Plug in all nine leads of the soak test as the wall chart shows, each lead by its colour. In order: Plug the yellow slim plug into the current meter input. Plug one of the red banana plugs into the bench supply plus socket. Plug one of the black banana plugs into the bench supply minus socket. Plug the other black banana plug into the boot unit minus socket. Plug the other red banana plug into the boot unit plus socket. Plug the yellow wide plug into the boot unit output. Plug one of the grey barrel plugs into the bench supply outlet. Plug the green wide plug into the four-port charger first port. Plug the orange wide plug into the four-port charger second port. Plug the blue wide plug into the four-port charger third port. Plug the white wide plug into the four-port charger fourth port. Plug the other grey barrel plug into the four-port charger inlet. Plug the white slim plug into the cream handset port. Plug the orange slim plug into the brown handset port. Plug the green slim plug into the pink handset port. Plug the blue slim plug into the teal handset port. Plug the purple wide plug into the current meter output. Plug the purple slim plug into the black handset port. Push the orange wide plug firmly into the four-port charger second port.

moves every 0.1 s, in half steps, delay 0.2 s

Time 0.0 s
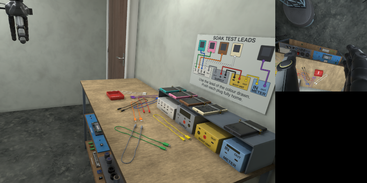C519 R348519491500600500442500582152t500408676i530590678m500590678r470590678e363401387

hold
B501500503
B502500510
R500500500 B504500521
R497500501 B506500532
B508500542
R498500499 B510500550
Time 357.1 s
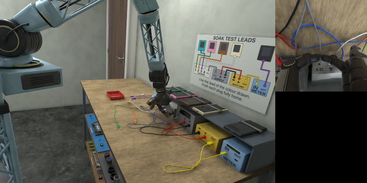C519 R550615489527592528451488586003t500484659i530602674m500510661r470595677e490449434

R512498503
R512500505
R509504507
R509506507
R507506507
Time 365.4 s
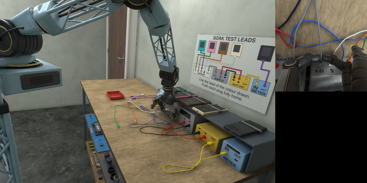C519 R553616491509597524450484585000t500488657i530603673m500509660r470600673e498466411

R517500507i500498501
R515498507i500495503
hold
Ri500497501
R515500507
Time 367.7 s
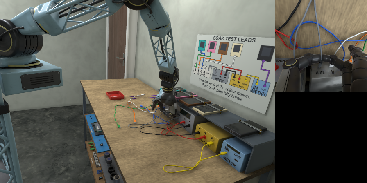C519 R552617490509597524450483585000t500489656i530600674m500508660r470597675e499467410

R498500506501500492500t500494501i500512491m500508501r500517488
R496500502503502488500m500503500r500515488
R494498498505502488500t500499500r500508493
R494500500505500492500m500499500
hold
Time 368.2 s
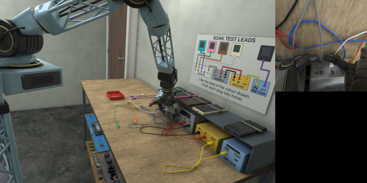C519 R553618491513596526449484585015t500480658i530623658m500519660r470621660e498464413

R498500498
hold
hold
hold
hold
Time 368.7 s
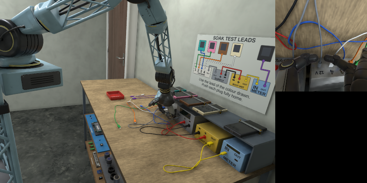C519 R552618490517595528449484584015t500480658i530625657m500518660r470625657e497461414

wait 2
R500496500502500498500
R502492502502500494500
R502488500502502494500
R502488502502500494500
R500492500502500494500
R500496500502500496500
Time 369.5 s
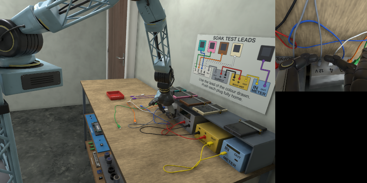C519 R552616491519594529449485584015t500480658i530625657m500518660r470625657e496459416

hold
hold
hold
hold
hold
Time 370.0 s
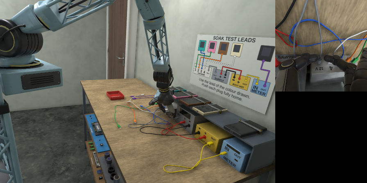C519 R553615490522593530448485584015t500480658i530625657m500518660r470625657e495456419

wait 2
Rt500502500m500498500
R498502500t500505500m500495500
Rm500495500
R500500500t500504500m500495500
Rt500504500m500495500
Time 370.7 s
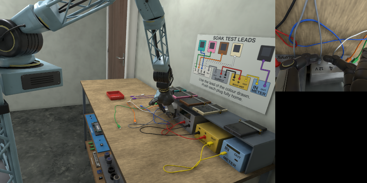C519 R552615491522593530448485584007t500483658i530625657m500514660r470625657e495456419

R502500502m500495500
R502502502500500502500t500499500m500499500
R502504502498500504500t500503498i500498501m500494497r500497503
R504504502498500504500t500506497i500494505m500490494r500493506
R504506502498498504500t500507496i500493506m500488493r500493506
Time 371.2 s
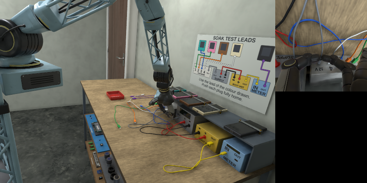C519 R552616491521593530449484584002t500485658i530624657m500511661r470625657e495457418

R506504504i500492506r500492506
R508502505i500492506r500492506
R507500507500500500500i500492506r500492506
R509500507i500492505r500492505
R511500507i500492505r500492505
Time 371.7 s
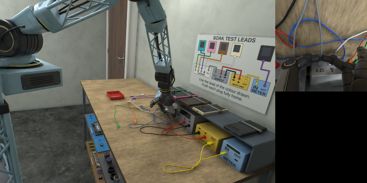C519 R553616491519594529449484585000t500486657i530612667m500509660r470612667e496460416

R511500509i500492505r500492505
R509500509i500492505r500492505
R509498509
hold
hold
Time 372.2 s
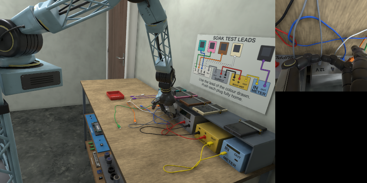C519 R554616491519594528449485585000t500486657i530600674m500509660r470601674e497461415

hold
R511500507
R515498507
hold
hold
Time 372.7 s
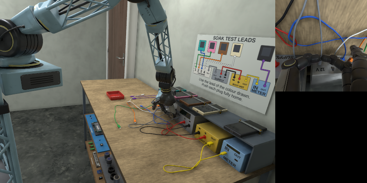C519 R554616491519594529449484585000t500486656i530599675m500509660r470599675e497461415

hold
R511498507t500505498i500502499m500491495r500502499
R508498505t500499500i500512493m500499498r500512493
R504498502t500494501i500515490m500508500r500515490
R502500502t500491502i500520485m500510501r500521485
R498502498t500492502i500516488m500510501r500516488
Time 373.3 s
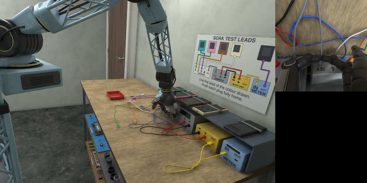C519 R555616491519594529449484585002t500485657i530606671m500511659r470606671e496461415

R496498498t500495501m500505501
R490480501t500498500
R481464508
R469458534
R459464563
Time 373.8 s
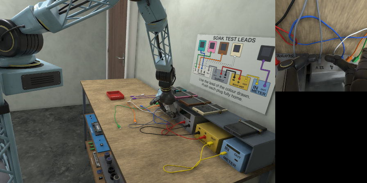C519 R553614491519594529449484584019t500477658i530625657m500520660r470624657e496459415

R451474586498498500500
R450484594496498498500
R448490596
R450494598498498498500e473474614
R450496594498498498500e471482608
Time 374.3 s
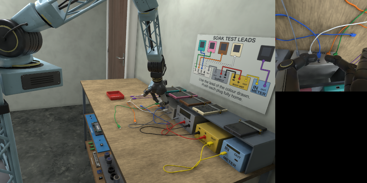C519 R542607510520594528448486584020t500477658i530625657m500520660r470625657e490448432

R452496592496498496500e465484608
R450498596e459488609
R450498598496498498500e455490609
R450496598496498496500e453494605
R450496598e452496596
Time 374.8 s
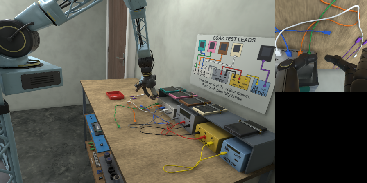C519 R529606535521594527446488584020t500477658i530625657m500520660r470625657e482444461

R448498598498498496500e451502590
R448498596e453506582
R450496596496498496500e456508577
R450496596e458510571
R450498598498498498500e463516565
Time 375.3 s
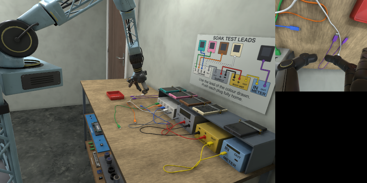C519 R515605560523594525445492583020t500477658i530625657m500520660r470625657e470444485

R450498598498498498500e465520559
R468502594e482530549
R493508586e499542540
R529518559500500498500e523548518
R556522529
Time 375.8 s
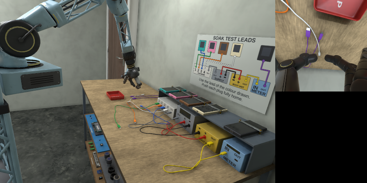C519 R505605585525594523444495583020t500477658i530625657m500520660r470625657e462449500

R562520505
R548514500
R528508498
R512502501
hold
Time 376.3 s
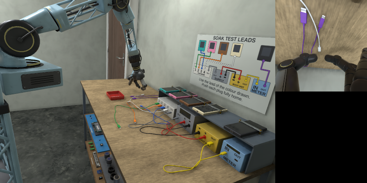C519 R516610591525594523444495583020t500477658i530625657m500520660r470625657e470460501

hold
hold
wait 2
R502512500500494500500t500502499m500498499
R504524502500486500500t500504499i500498502m500495498r500497503
R506534502500480500500t500501500i500499500m500498499r500499500
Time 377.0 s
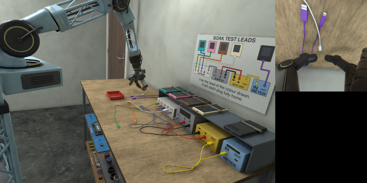C519 R517610591526594523443495582020t500477658i530625657m500520660r470625657e471462501

R506534502500478498500t500503499i500499501m500497498r500498502
R504532502500482498500t500500501i500502498m500501501r500502498
R504530502500488500500
R502528500i500503497r500503497
R500526498r500503497
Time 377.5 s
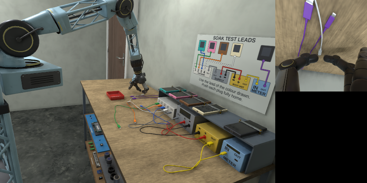C519 R518619592522594527431496572014t500480658i530623659m500517659r470622659e477470499

R500518500i500503497
R500514500
R500508500i500502498
R500506500i500502498
Rt500499500i500503498
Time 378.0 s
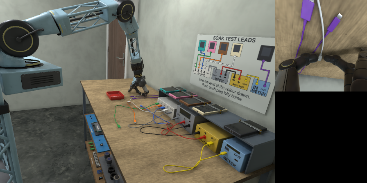C519 R519624592521594527430496571015t500480658i530623659m500518660r470622659e478473500

hold
Ri500503497
Ri500501498
Ri500500499
Ri500499501
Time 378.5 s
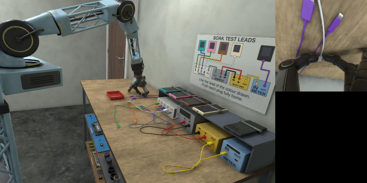C519 R519624592521594527430496571015t500480657i530626656m500518660r470622659e478473500

Rt500498502
hold
Ri500498502
Rt500498502i500499501
Ri500499501
Rt500500501m500498500r500503497
R500504500500502500500t500504501m500495500
R502504502
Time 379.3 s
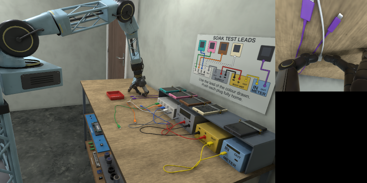C519 R519624592522594527430496571015t500480657i530625656m500518660r470622659e477473500

R502504504500502500500t500504501m500495500r500503497
R500504502t500504500m500495500
Rt500499500m500498499
Rt500502499i500496503m500495497r500502498
Ri500493506m500494497r500499501
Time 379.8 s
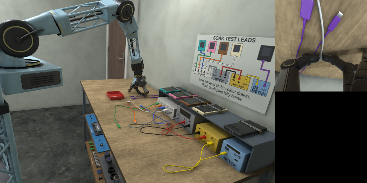C519 R519624592522594527431496572006t500483658i530625656m500513661r470621660e477473501

Rt500503499i500493506r500497502
Ri500492506r500497502
Ri500492506
Rr500494504
Rt500504498i500493506r500493505
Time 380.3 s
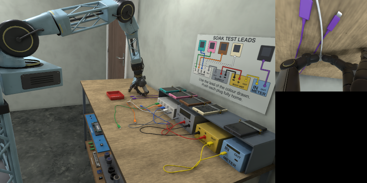C519 R519624593521594527431495572005t500483658i530622659m500511660r470617664e478473500

R496502496i500492506m500494497r500492505
R493496491t500505498m500493497r500492505
R491488489i500492506m500492496r500492505
R489482489i500492506r500492505
R489476491i500492505r500492504
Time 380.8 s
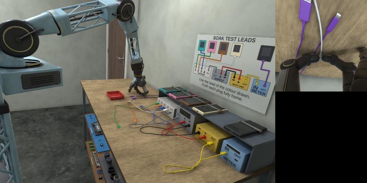C519 R518622591521594527431495572004t500483658i530616663m500511660r470605671e477471500

R491472493t500504498i500492505m500494497
R496482494t500503499i500492505m500496498r500499500
Rr500504498
Ri500498501r500507497
R500500500i500501499r500506497
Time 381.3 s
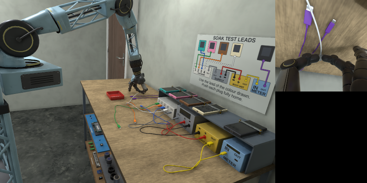C519 R516618590522594527431496572004t500484658i530605671m500511660r470598674e475466499

R500496500t500503498i500503499m500495497r500505497
R500478500t500505497i500500501m500492495r500500499
R500458500i500495503m500491495r500496502
R498430496t500506497r500493504
R497412490i500495502r500493504
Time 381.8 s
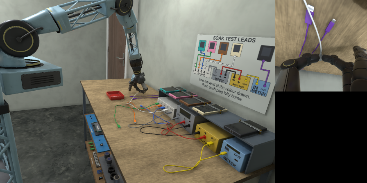C519 R516614590522594527431496572004t500484658i530604672m500511660r470604672e475463498

R496402478i500495502m500490494r500494503e496434446
R495400465t500508496i500495502m500488493e495430437
R494406449t500509495m500486492e487426433
R491412439500502502500t500510494m500484491r500498501e484426430
R488422427500504502500t500511493m500482489e480428428
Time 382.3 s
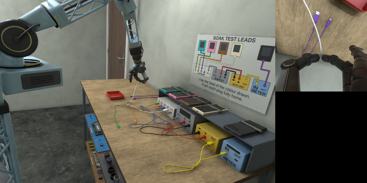C519 R515592584522594527431496572004t500484658i530597675m500512660r470596676e473449488

R491430417t500512493i500499501m500481488e478430426
R489438411500504502500e476434424
R491442409e474438422
R493446407500504502500t500512492e474444422
R500450404498504502500e475450418
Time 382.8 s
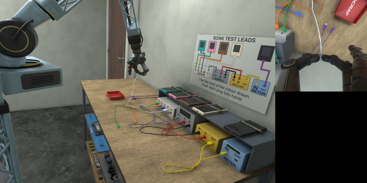C519 R512573564523593527433495574004t500484658i530595676m500511660r470595676e466430469

R506454402498506502500e477456418
R512458401500506502500
R516462399500506502500
R520468397500504502500
R524472398500504502500
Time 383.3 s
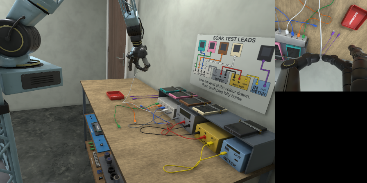C519 R514560539524594526436495577004t500484658i530595676m500511660r470595676e459416449

R528472398500506502500
R528472400500506502500
R526474402500506502500
R526476402502506500500
R528478400502506500500
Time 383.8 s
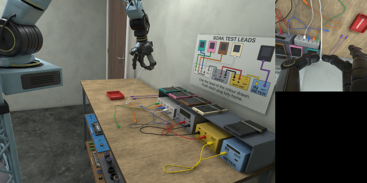C519 R520552512524594525440494580004t500484658i530595676m500511660r470595676e453410428

R530484398500506502500t500511493i500499500m500482489
R534490398500506502500t500509494m500485491r500499500
R538496399500506500500t500511493m500483490e494510427
R538500399500506500500t500510494m500484491e498514430
R540508401500506500500t500507496i500499501m500490494r500499500e501518436
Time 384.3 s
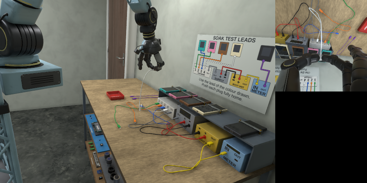C519 R529548483526593525444493583004t500484658i530594676m500511660r470594677e447409405

R544514403500506500500t500506496e505522440
R544520403500506500500i500501500r500501500e509526441
R546522403500506500500i500501499e513528443
R546530407500504500500e518534445
R547540416500504500500e524538450
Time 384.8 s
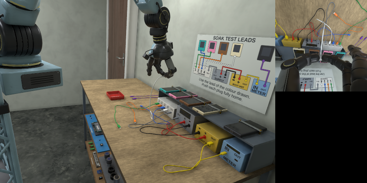C519 R541551457526593524449492586004t500484658i530594677m500511661r470594676e449415388

R548554426500504500500e535544459
R549568436500504500500e545550470
R546582458500504500500
R544592475t500508495m500488493
R545592494500502498500t500509495m500486492
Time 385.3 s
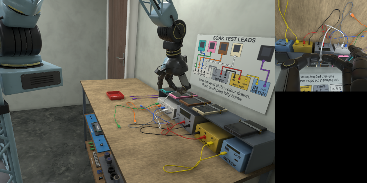C519 R553565440526593524451491587004t500484658i530594676m500511661r470594677e456425378

R546588502t500510494m500484490
R547568510498502498500t500511493m500483489
R549548518t500512492m500481487
R542526521m500481488
R533516517
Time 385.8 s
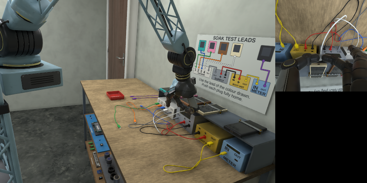C519 R565586439527593524452491588004t500484658i530594676m500511661r470594677e473441379

R519506512t500511493m500482489
Rt500508495i500499501m500488493r500499500
Rt500506496m500491494
hold
R500500500r500501500
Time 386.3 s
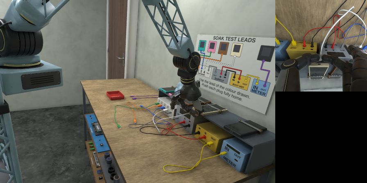C519 R571589442527593524453492588004t500484658i530594676m500511661r470593677e479446382

Rm500491495
hold
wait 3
R506498502t500507496i500501499m500489494
R510496503m500488493
R512496503t500508495
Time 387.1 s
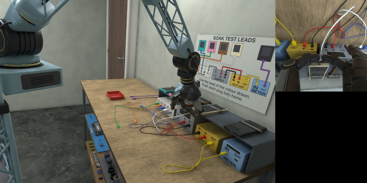C519 R571589442527593524453492588004t500484658i530593677m500511660r470594677e479446383

R510496503
R510496505
R512496505
R510498505
R510502505
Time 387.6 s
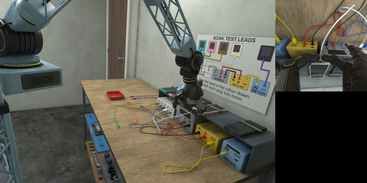C519 R574588443527593524453492588004t500484658i530594676m500511660r470594677e480447383

R508504505
R508504505
R506504504t500509494m500485491
R506504504t500511493m500483489
R506504504500502500500t500512492m500481488
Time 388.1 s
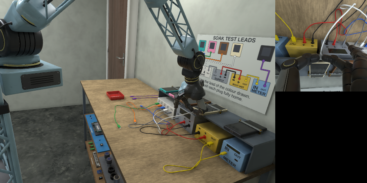C519 R576589444527593524452491587004t500484658i530594676m500511660r470595676e481449383

Rt500514491m500478486
Rt500515490m500476484
Rt500516490m500475483
hold
R504500500
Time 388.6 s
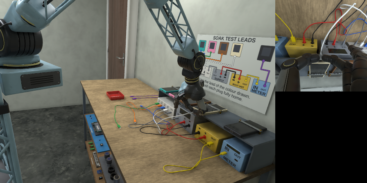C519 R576589444527593525452491587004t500484658i530594676m500512660r470595676e481450382

R500498498
R498498496500498500500
R498498496500494498500
Rt500515489m500478485
R498500500500498500500t500512492i500497501m500483490r500497501
